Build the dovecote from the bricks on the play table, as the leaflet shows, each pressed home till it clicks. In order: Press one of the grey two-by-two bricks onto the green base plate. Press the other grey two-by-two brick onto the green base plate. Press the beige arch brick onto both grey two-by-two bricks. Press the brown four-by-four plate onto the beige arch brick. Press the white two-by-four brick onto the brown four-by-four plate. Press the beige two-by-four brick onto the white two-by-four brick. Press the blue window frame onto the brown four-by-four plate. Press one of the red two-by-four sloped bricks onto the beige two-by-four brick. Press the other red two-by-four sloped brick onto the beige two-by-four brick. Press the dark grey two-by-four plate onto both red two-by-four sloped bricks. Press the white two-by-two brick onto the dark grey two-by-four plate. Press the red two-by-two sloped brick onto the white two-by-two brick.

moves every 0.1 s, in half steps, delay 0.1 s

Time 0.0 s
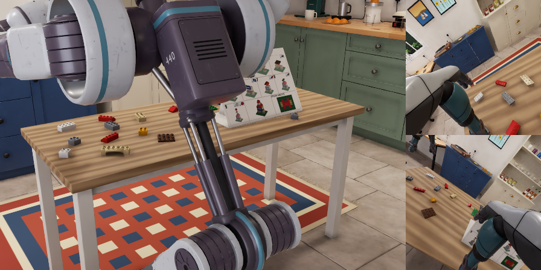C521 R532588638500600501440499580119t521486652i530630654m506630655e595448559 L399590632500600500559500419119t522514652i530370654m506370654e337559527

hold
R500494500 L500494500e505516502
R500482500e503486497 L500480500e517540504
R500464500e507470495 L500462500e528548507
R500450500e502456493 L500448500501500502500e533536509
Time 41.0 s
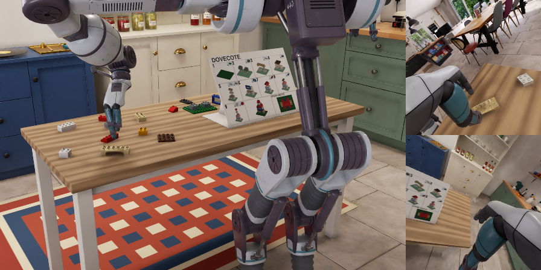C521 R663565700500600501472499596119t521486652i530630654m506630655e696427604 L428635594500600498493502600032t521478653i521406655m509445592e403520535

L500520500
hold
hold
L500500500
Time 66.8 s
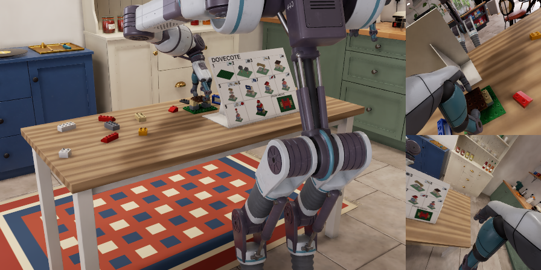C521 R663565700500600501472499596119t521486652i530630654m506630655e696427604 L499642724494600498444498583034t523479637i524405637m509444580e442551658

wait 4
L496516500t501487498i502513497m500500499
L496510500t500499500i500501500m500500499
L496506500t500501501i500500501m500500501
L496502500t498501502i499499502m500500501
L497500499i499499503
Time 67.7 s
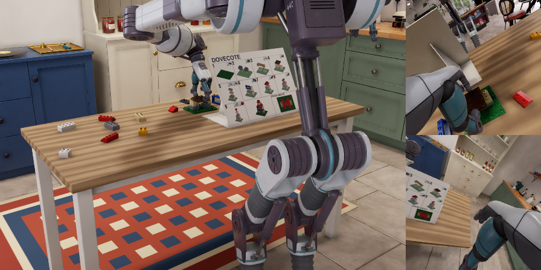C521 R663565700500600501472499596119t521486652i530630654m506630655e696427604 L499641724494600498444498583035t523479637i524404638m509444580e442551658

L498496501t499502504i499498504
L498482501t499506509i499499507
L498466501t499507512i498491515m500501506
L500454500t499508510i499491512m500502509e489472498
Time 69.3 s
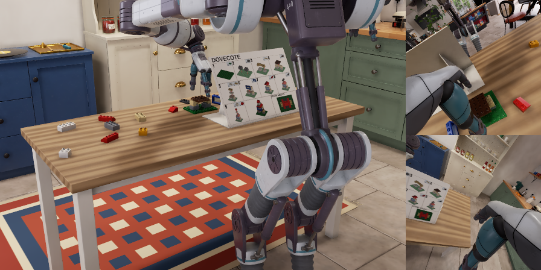C521 R663565700500600501472499596119t521486652i530630654m506630655e696427604 L498631724494600498444498583080t521510653i521373653m509446593e439546657

hold
Li500497499
hold
L490500495500496500500t500492502i499504501
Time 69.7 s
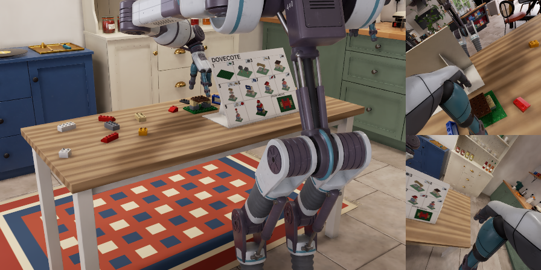C521 R663565700500600501472499596119t521486652i530630654m506630655e696427604 L498631724494600498444498583084t521514652i522373654m509446593e439546657

L471500485500488500500t500488502i499509501
L441500469500478500500t500486501i500511501
L411498452499466498500t500489500i500508499e423492420
L388496442501456497500t500492499e407486396
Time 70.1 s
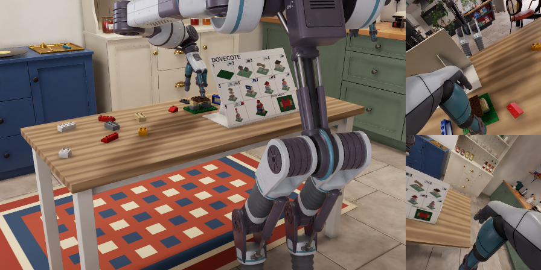C521 R663565701500600501472499596119t521486652i530630654m506630655e696427604 L488631718494600497433498574062t521499654i521387656m509446593e430546648

L376494438501452497500t500497500i500499499e406484381
L375496434501450497500t500498500i500501500e414488374
L375496434501450497500t500497500i500503500e424488372
L377496433501450497500t500490500i501510500m500500498e433482373
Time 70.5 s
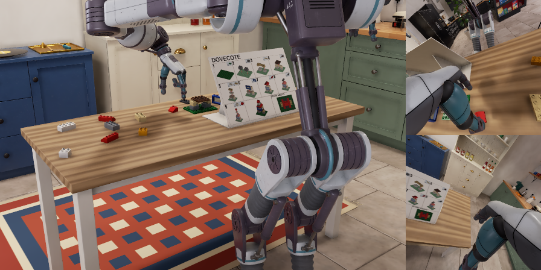C521 R663565700500600501472499596119t521486652i530630654m506630655e696427604 L463630705496600497412498547057t522494653i521389655m509446593e413543623

L377498433501450497500t500499500i500501500m499500500e443480376
L375496434501450497500t500503500e452480377
L375496434501452497500m500500501e461480380
L377496433501452497500e470478385
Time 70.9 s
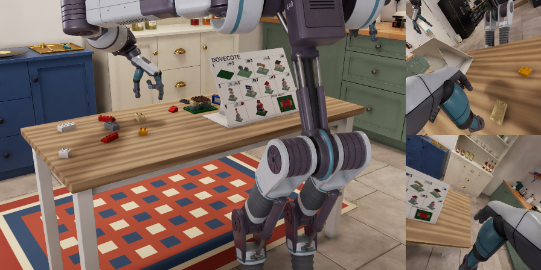C521 R663565700500600501472499596119t521486652i530630654m506630655e696427604 L435629690499600497401500510055t522494653i521390655m508446593e403539598

L377496433502450499500e476476391
L377496435502450499500e483474391
L377496433502450499500e488476400
L375496434502452499500e493476407
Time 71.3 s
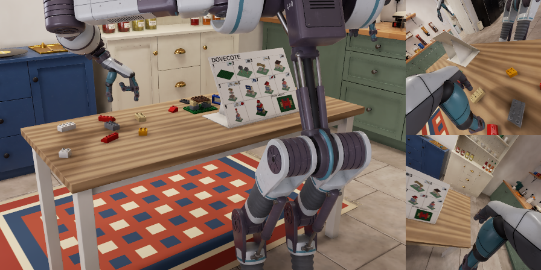C521 R663565700500600501472499596119t521486652i530630654m506630655e696427604 L414629679501600498402501479056t522494653i521390655m508446593e399534576

L375496434503452501500e497476412
L377498433503450501500e499478419
L377496433503450501500e502476426
L380496436503452501500
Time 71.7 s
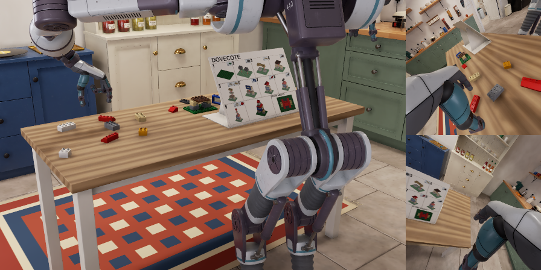C521 R663565700500600501472499596119t521486652i530630654m506630655e696427604 L388628665502600500415501447056t522494653i521390655m508446593e399529560

L387498438501454502500
L406510450501462502500
L433532465501474502500
L463548482501486502500
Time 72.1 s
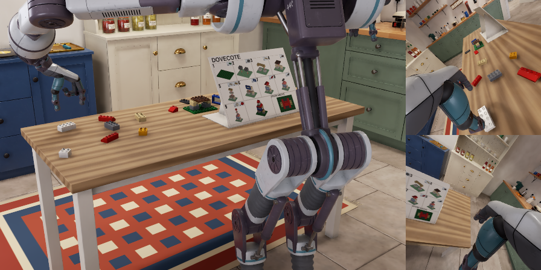C521 R663565700500600501472499596119t521486652i530630654m506630655e696427604 L368632654501600500433501426056t522494653i521390655m508446593e399527553

L485546493501494502500
L497530499
L503514501
hold
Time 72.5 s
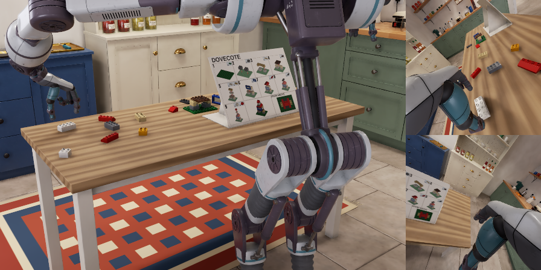C521 R663565700500600501472499596119t521486652i530630654m506630655e696427604 L367637654501600501434501425056t522494653i521390655m508446593e399529554

hold
hold
L500500500
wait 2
L501514502500502500500t500496500i500502500
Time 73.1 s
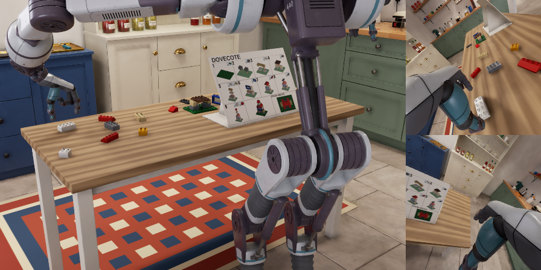C521 R663565700500600501472499596119t521486652i530630654m506630655e696427604 L367637654501600501434501425056t522494653i521390655m508446593e399529554

L501528502t500495500i500504500
L501544502500502500500
L498548501500502500500t500497500
L500542500t500488500i501511500m500500497
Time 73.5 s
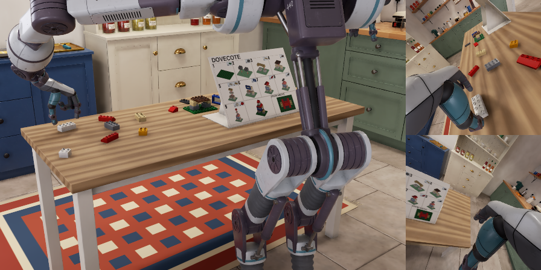C521 R663565700500600501472499596119t521486652i530630654m506630655e696427604 L367644654501600501433501426049t522490653i521394655m508446593e399532558

L500528500t499500500i500500499m500499500
L500512500t500502500i500499500m500500501
L500504500
Lt500502500
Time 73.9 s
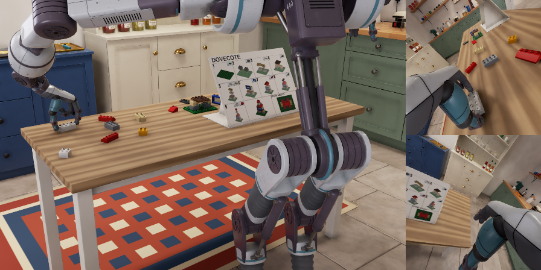C521 R663565700500600501472499596119t521486652i530630654m506630655e696427604 L368648654501600501433501426047t521488653i522395655m508446593e399534560

L500500500
hold
Lt500497500i500503500
L500502500t500495500i500504500
Li500504500
Lt500496500i500504500
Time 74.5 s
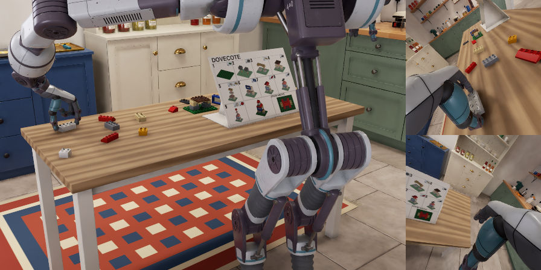C521 R663565700500600501472499596119t521486652i530630654m506630655e696427604 L368648654501600501433501426043t521485653i522398655m508446593e399534560

Lt500496500i500505500
Li500505500
Lt500496500
Lt501484498i502516498m500500497
Lt502472495i503527495m500501496
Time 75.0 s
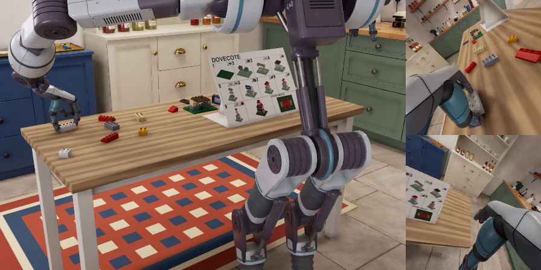C521 R663565700500600501472499596119t521486652i530630654m506630655e696427604 L368648654501600501433501426038t521483654i521402655m508446593e399534560

Lt502469493i504531493m500500496
Lt502467493i504533493m500500496
Lm500500496
Li505533492m500500496
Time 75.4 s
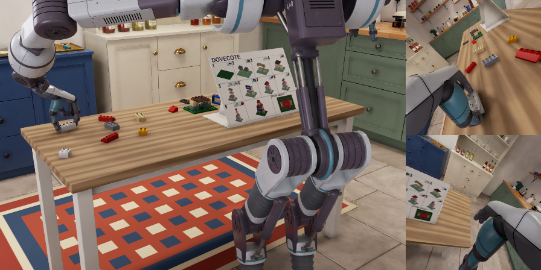C521 R663565700500600501472499596119t521486652i530630654m506630655e696427604 L368648654501600501433501426036t521481653i521403655m509446587e399534560

Lm500500496
L500488500
L500468500m500500496
L516448509
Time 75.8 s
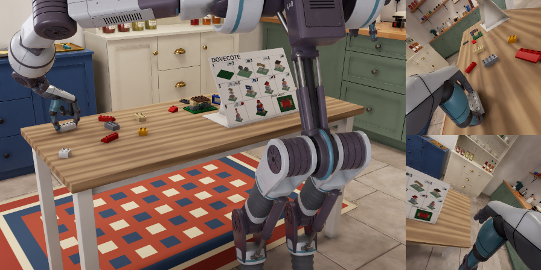C521 R663565700500600501472499596119t521486652i530630654m506630655e696427604 L367647654501600501433501426036t521481653i521404654m509446583e399533559

L548442525500502500500
L581450544500504500500m500499498
L604468559499506498500e498486501
L615482566499508498500e497494516
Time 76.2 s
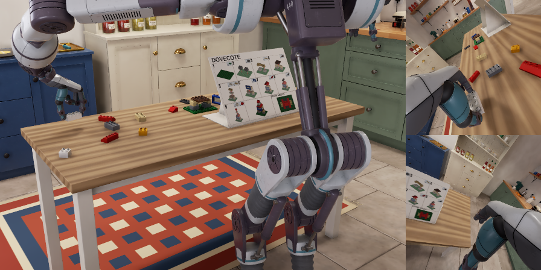C521 R663565700500600501472499596119t521486652i530630654m506630655e696427604 L378637660500600501432501427036t521481653i521404654m509445579e399529555

L619486571499508498500
L620486570500508500500
L616488565500506500500
L619488566502506499500
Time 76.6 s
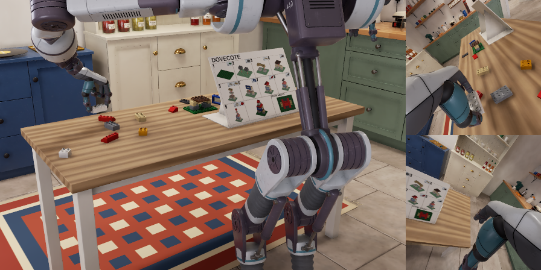C521 R663565700500600501472499596119t521486652i530630654m506630655e696427604 L402634674500600500428500431036t521481653i521404654m509445579e399530561

L617486567501506497500e499510548
L620486568501508497500e500510556
L617486567e501512559
L618490564500506500500e503514565
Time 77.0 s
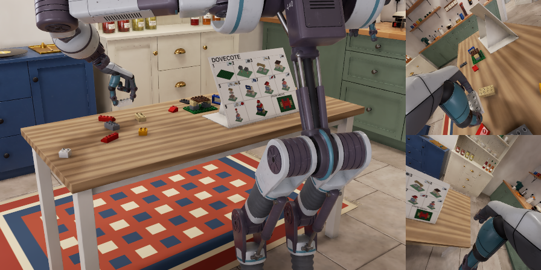C521 R663565700500600501472499596119t521486652i530630654m506630655e696427604 L429631689501600500425501434036t521481653i521404654m509445579e399532571

L617488567500508500500e505516571
L618484569502508499500e508514578
L619488566501506497500e511514581
L617486567502506499500e515510586
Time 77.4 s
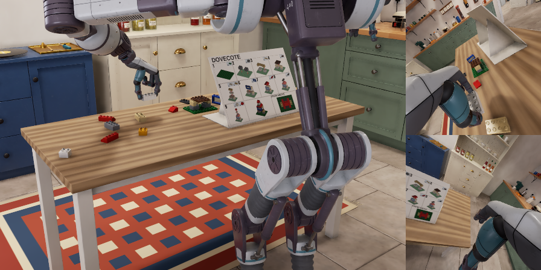C521 R663565700500600501472499596119t521486652i530630654m506630655e696427604 L452628703501600501422501438036t521481653i521404654m509445579e400535587

L618488564500508500500e520510593
L617486567500508500500e525506600
L617488567500506500500
L613486567502506499500
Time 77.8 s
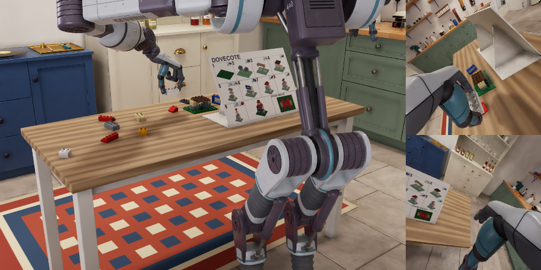C521 R663565700500600501472499596119t521486652i530630654m506630655e696427604 L473626714501600500419501442036t521481653i521404654m509445579e405537607

L608488560502506499500e536506591
L589502550
L565524536502504499500
L537544518
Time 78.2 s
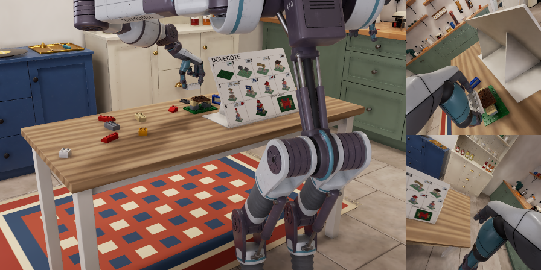C521 R663565700500600501472499596119t521486652i530630654m506630655e696427604 L493625726501600500417501444036t521481653i521404654m509445579e412539623

L514542508
L503526501
L497512497
L499502498500500500500
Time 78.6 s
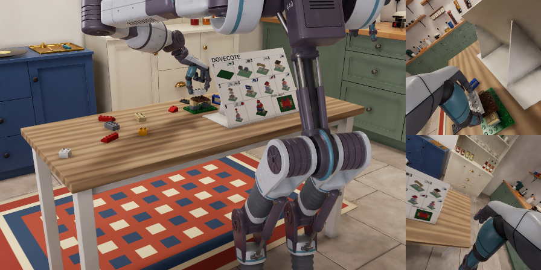C521 R662565700500600501472499596119t521486652i530630654m506630655e696427604 L497632728501600501416501445036t521481653i521404654m509445579e414543625

hold
hold
hold
hold
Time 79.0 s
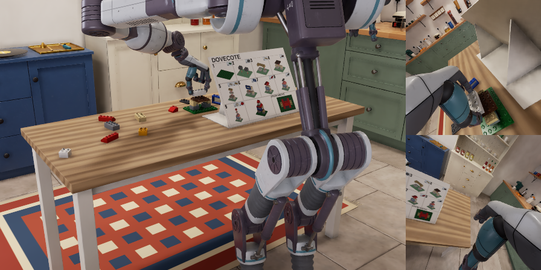C521 R663565700500600501472499596119t521486652i530630654m506630655e696427604 L497632727501600500416501445036t521481653i521404654m509445579e414543625

hold
L499506498500498500500
L500512496
L500514496
L499510498
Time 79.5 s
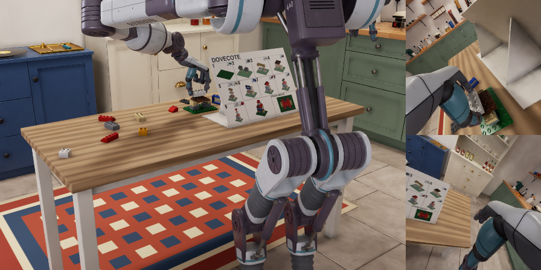C521 R663565700500600501472499596119t521486652i530630654m506630655e696427604 L497634727501600500417501444036t521481653i521404654m509445579e414544625

L500506500
L500504500
hold
hold
hold
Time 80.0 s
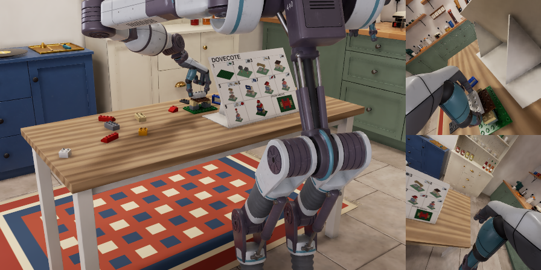C521 R663565700500600501472499596119t521486652i530630654m506630655e696427604 L496634727501600501417501445036t521481653i521404654m509445579e414544625

L500506500
L500510500
L500514500e501496504
L500518500e504500505
L500520500
L500524500
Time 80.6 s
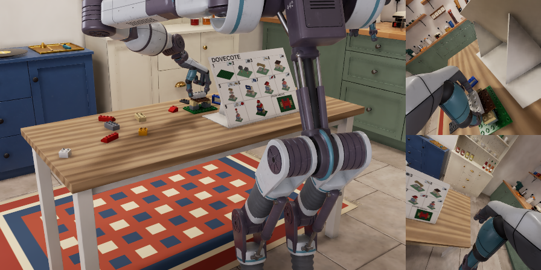C521 R663565700500600501472499596119t521486652i530630654m506630655e696427604 L497635727501600501417501444036t521481653i521404654m509445579e414543626

L499528498
L499526498
L499526498
hold
hold
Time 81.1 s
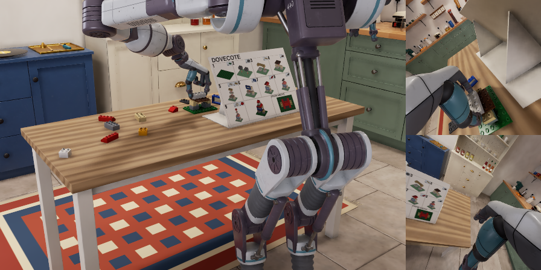C521 R663565700500600501472499596119t521486652i530630654m506630655e696427604 L497636727501600501417501444037t521482653i521405654m509445579e414544626

L497518499t502474496i503524496
L499512498t501491499i501508499
L500508500t500501500i500501500
L500502500i501500500
L500500500t500501500i501500500
